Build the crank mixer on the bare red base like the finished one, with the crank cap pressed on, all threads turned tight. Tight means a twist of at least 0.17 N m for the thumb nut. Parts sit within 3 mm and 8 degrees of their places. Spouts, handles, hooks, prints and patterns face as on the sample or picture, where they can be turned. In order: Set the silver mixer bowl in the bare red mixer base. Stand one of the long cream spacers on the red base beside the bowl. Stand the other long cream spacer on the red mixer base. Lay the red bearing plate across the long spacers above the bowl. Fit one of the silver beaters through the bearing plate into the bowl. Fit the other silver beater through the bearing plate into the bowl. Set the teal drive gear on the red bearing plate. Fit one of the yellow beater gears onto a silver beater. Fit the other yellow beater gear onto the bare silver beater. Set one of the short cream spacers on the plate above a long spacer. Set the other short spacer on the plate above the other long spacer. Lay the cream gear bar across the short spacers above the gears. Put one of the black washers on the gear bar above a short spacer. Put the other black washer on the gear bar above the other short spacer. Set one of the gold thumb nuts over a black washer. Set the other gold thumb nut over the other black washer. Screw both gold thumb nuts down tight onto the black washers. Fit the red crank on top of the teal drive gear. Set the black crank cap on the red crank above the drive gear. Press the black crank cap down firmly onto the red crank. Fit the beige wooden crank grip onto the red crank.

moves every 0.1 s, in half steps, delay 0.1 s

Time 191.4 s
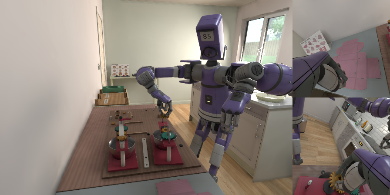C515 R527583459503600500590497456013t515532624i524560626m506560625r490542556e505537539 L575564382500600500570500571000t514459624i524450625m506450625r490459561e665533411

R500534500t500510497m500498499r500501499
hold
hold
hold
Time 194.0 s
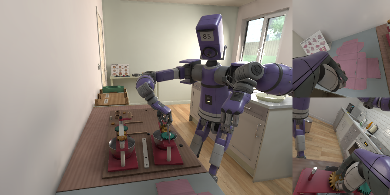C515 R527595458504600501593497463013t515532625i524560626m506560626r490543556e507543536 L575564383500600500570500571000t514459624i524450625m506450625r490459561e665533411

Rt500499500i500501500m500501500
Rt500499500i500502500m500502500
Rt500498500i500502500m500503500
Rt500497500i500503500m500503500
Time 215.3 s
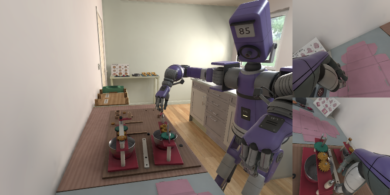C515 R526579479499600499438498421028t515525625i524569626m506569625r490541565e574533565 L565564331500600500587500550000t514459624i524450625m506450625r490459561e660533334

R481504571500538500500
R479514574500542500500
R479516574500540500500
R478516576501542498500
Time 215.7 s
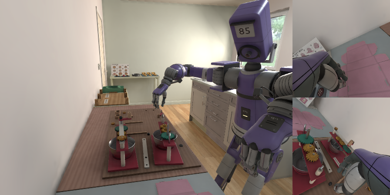C515 R522580495499600499418499443028t515525625i524569626m506569625r490541565e586532571 L565564331500600500587500550000t514459624i524450625m506450625r490459561e660533334

R478514576502540501500e533504514
R478514576502540501500e533508514
R478514576500542500500
R479514574500542500500
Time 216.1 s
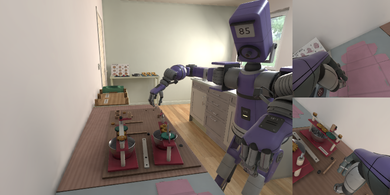C515 R517583511499600499405499470028t515525625i524569626m506569625r490541565e592533574 L565564331500600500587500550000t514459624i524450625m506450625r490459561e660533334

R479516574501540498500
R481514575502540501500
R481512575502540501500
R484514577500542500500
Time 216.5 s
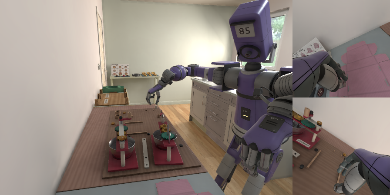C515 R513585524499600500400499495028t515525625i524569626m506569625r490541565e595533575 L565564331500600500587500550000t514459624i524450625m506450625r490459561e660533334

R485514575500542500500
R488516574500540500500
R491514573502540501500
R495514573503540499500
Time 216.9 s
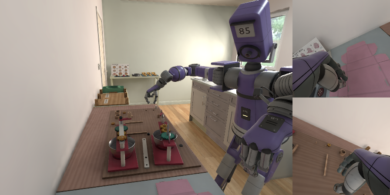C515 R510589542499600500404499527028t515525625i524569626m506569625r490541565e598532576 L565564331500600500587500550000t514459624i524450625m506450625r490459561e660533334

R498514572501542498500e502506501
R499514571500542500500e502508501
R501512565500540500500
R505516563502540501500
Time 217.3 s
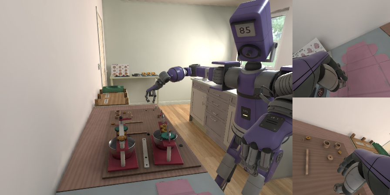C515 R510591556500600500416500554028t515525625i524569626m506569625r490541565e599533576 L565564331500600500587500550000t514459624i524450625m506450625r490459561e660532334

R505514563502542501500
R506512561500540500500
R508512560500540500500
R513514560500540500500
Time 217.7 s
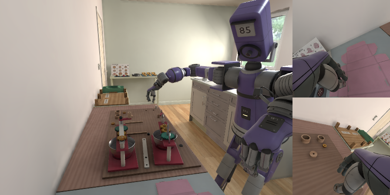C515 R511594567499600500432500574028t515525625i524569626m506569625r490541565e598533576 L565564331500600500587500550000t514459624i524450625m506450625r490459561e660532334

R514514563500540500500
R515514561501540498500
R515514561501540498500
R517514562502542501500
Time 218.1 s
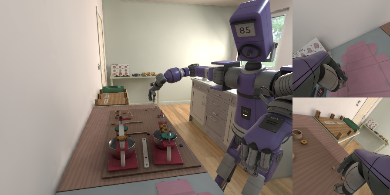C515 R514597582500600500459500591028t515525625i524569626m506569625r490541565e597532575 L565564331500600500587500550000t514459624i524450625m506450625r490459561e660532334

R518512562502542501500e495506497
R521514562500542500500e488506497
R519514561500540500500e488508497
R518510562500540500500
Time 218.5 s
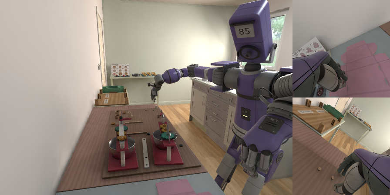C515 R518600594499600500488500599028t515525625i524569626m506569625r490541565e595534575 L565564331500600500587500550000t514459624i524450625m506450625r490459561e660533334

R519516561501540498500
R519514561500542500500
R519514561500542500500
R517518555500540500500
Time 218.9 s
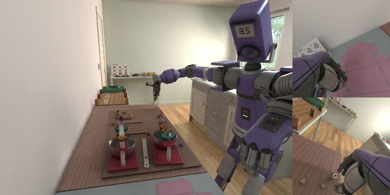C515 R522603607500600499517501598028t515525625i524569626m506569625r490541565e590534573 L565564331500600500587500550000t514459624i524450625m506450625r490459561e660533334

R514524545503536499500
R510534529503522499500
R506540519
R504530511
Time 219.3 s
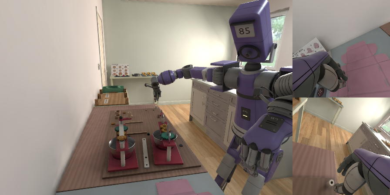C515 R524608614500600500534500594028t515525625i524569626m506569625r490541565e585535571 L565564331500600500587500550000t514459624i524450625m506450625r490459561e660533334

hold
hold
hold
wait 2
R499502497
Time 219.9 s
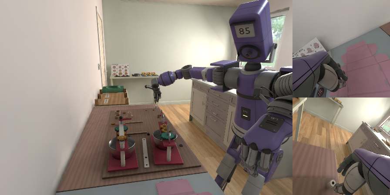C515 R524611615500600500534500594028t515525625i524569626m506569625r490541565e583536570 L565564331500600500587500550000t514459624i524450625m506450625r490459561e660533334

hold
hold
hold
R500520500
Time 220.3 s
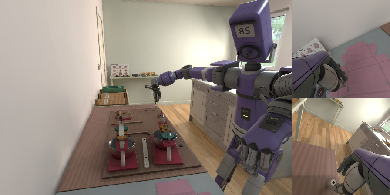C515 R524611614500600500534500594028t515525625i524569626m506569625r490541565e583536570 L565564331500600500587500550000t514459624i524450625m506450625r490459561e660533334

R500538500
R498544499
R500534500497500501500
R500530500
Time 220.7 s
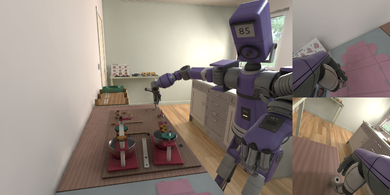C515 R524619614500600500534500594028t515525625i524569626m506569625r490541565e580537568 L565564331500600500587500550000t514459624i524450625m506450625r490459561e660533334

R502526501500500500500
R500516500
hold
hold
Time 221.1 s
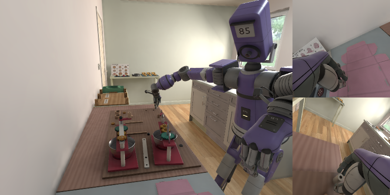C515 R524622614500600500534500594028t515525625i524569626m506569625r490541565e578538567 L565564331500600500587500550000t514459624i524450625m506450625r490459561e660533334

Rt500503500i500496500m500497500
Rt500506500i500494500m500495500
Ri500494500m500495500
Rt500505500i500493500m500495500
Rt500505500i500493500m500495500
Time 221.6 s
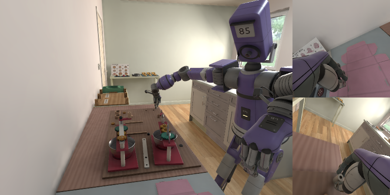C515 R524622614500600500534500594017t515530625i524563626m506564625r490541565e578538567 L565564331500600500587500550000t514459624i524450625m506450625r490459561e660533334

Rt500505500i500493500m500495500
Rt500500499i500498499m500495500
Rt501506498i499496498m500498499
Rt501514495i499494497m500496497r500500498
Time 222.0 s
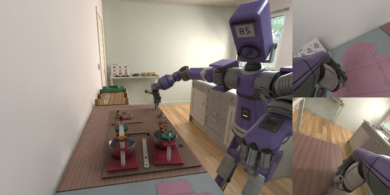C515 R524622614500600500534500594012t515531625i524558626m506559626r490541565e578538567 L565564331500600500587500550000t514459624i524450625m506450625r490459561e660533334

Rt502519494i498492497m499494496r500500497
Rt502517495r500500497
Ri498491497r500500497
Rr500500497
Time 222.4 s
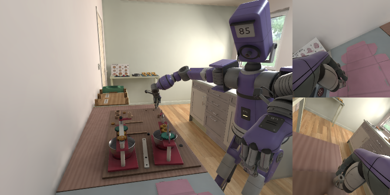C515 R524622614500600500534500594009t514534624i524558625m506559625r490541562e578538567 L565564331500600500587500550000t514459624i524450625m506450625r490459561e660533334

hold
Rr500501497
R500498500
R500478500
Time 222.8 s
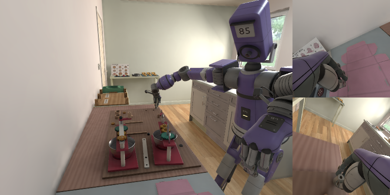C515 R524622614500600500534500594009t514535624i524558626m506559625r490541559e578538567 L565564331500600500587500550000t514459624i524450625m506450625r490459561e660533334

R498456495500498500500r500501498
R495442473500492500500
R491446446500482500500
R482456418500472500500t503517494i497489496m500492497r500501499
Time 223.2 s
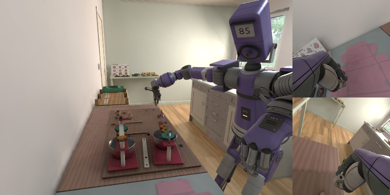C515 R523612609500600500528500596009t514535624i524558626m506559625r490543556e585535571 L565564331500600500587500550000t514459624i524450625m506450625r490459561e660533334

R480470401500466500500
R477478388500464500500e518498509
R479480389500464500500m500493497e508504506
R477480388498464499500
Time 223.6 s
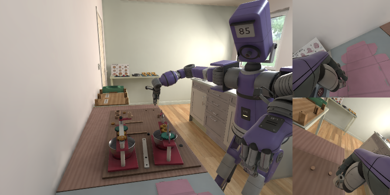C515 R519606587500600501503499600009t514535624i523558626m506559625r490543556e589534573 L565564331500600500587500550000t514459624i524450625m506450625r490459561e659533334

R477478388498464499500
R477480388500464500500
R478478391500464500500
R477478388498462499500
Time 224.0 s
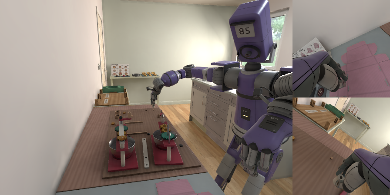C515 R514602565499600501478499597009t514535624i523558626m506559625r490543556e586534571 L565564331500600500587500550000t514459624i524450625m506450625r490459561e659533334

R480478387498462499500
R482478387500462500500
R486478388500464500500
R488478389500464500500
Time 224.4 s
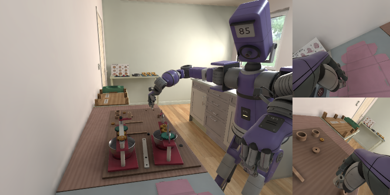C515 R511597542499600501453499588009t514535624i523558626m506559625r490543556e579535568 L565564331500600500587500550000t514459624i524450625m506450625r490459561e659533334

R489478386500462500500
R493478387498462499500
R497476389498464499500
R501476389499462502500e455494465
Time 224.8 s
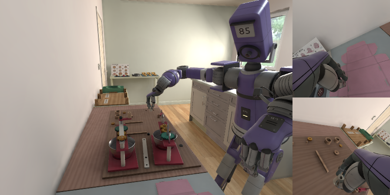C515 R509592518499600500431499573009t514535624i523558626m506559625r490543556e570535562 L565564331500600500587500550000t514459624i524450625m506450625r490459561e659533334

R505476386499460502500e453490459
R506476387500460500500e455490460
R510478389498460499500e454492453
R514478391498460499500
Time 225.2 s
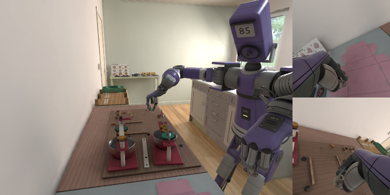C515 R511587495499600500414499550009t514535624i523558626m506559625r490543556e561533553 L565564331500600500587500550000t514459624i524450625m506450625r490459561e660533334

R515476392500460500500
R520472387499460502500
R523476391498460499500
R526476388498460499500e462486441
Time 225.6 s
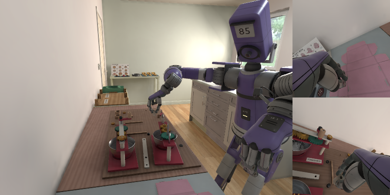C515 R515582473499600500403499524009t514535624i523558626m506559625r490543556e552532542 L565564331500600500587500550000t514459624i524450625m506450625r490459561e659533334

R527476391498460499500e465484436
R530476390499460502500e466484432
R529476392499460502500e470486430
R528476393500460500500e474486430
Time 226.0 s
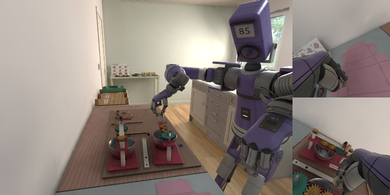C515 R521578450498600499400498496009t514535624i523558626m506559625r490543556e545529528 L565564331500600500587500550000t514459624i524450625m506450625r490459561e659533334

R530476390498460499500e478486427
R528476393498462499500
R528480393497462501500
R525494408497466501500
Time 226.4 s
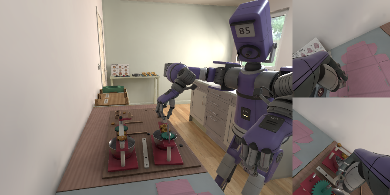C515 R526573431499600499404499472009t514535624i523558626m506559625r490543556e542527516 L565564331500600500587500550000t514459624i524450625m506450625r490459561e660533334

R519516434500474500500
R510534461500484500500
R503542484e498516490
R500532500
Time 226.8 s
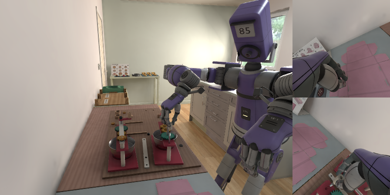C515 R530578418499600499410498457009t514535624i523558626m506559625r490543556e540529505 L565564331500600500587500550000t514459624i524450625m506450625r490459561e660533334

hold
hold
hold
R500500500499502502500
R500502500
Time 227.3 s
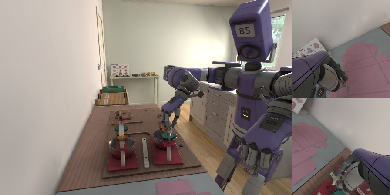C515 R530580419499600498410498457009t514535624i523558626m506559625r490543556e540530506 L565564331500600500587500550000t514459624i524450625m506450625r490459561e660533334

R502504501498502504500
R501504503
R501508503501500503500
R500510500
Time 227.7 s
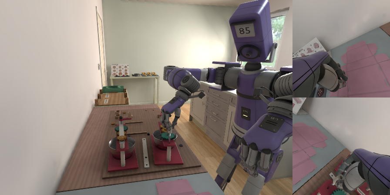C515 R530581419497600497409496458009t514535624i523558626m506559625r490543556e540531506 L565564331500600500587500550000t514459624i524450625m506450625r490459561e660533334

R500508500
hold
hold
hold
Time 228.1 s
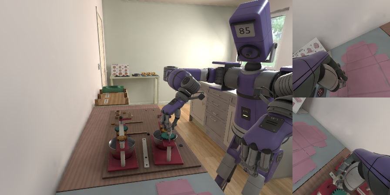C515 R530582419496600498409496458009t514535624i523558626m506559625r490543556e540531506 L565564331500600500587500550000t514459624i524450625m506450625r490459561e660533334

hold
R500510500
R500520500
R500522500
R498514499
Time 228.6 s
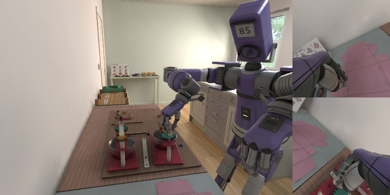C515 R530585419496600498409496458009t514535624i523558626m506559625r490543556e540533505 L565564331500600500587500550000t514459624i524450625m506450625r490459561e660533334

R498506499
hold
R503502499
hold
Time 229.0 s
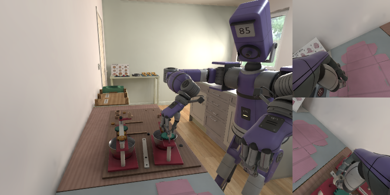C515 R530586419496600498409496458009t514535624i523558626m506559625r490543556e540533505 L565564331500600500587500550000t514459624i524450625m506450625r490459561e660533334

R500504500
R500516500
R500530500
R502536501
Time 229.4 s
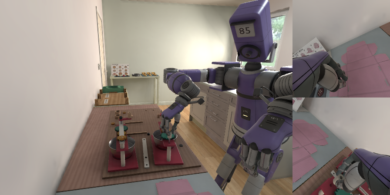C515 R530589419496600498409496458009t514535624i523558626m506559625r490543556e540535505 L565564331500600500587500550000t514459624i524450625m506450625r490459561e660533334

R500530500
R500526500i498488495e499508497
R500518500
hold
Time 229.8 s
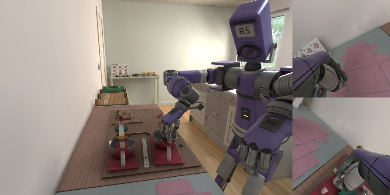C515 R530594419496600498409496458008t514535624i524558625m506559625r490543556e540537505 L565564331500600500587500550000t514459624i524450625m506450625r490459561e660533334

hold
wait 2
Rt502509497i499494498m500496498
Rt500501500i500499500m500499500
Rt500499500i500501500m500501500
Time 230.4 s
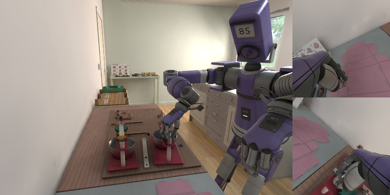C515 R530595419496600498409496458010t514534624i524558626m506559625r490543556e540538505 L565564331500600500587500550000t514459624i524450625m506450625r490459561e660533334

Rt500499500i500502500m500502500
Rt500498500i499502500m500502500
Rt500498500i500502500m500503500
Rt501493500i500510500m500508500r500498504
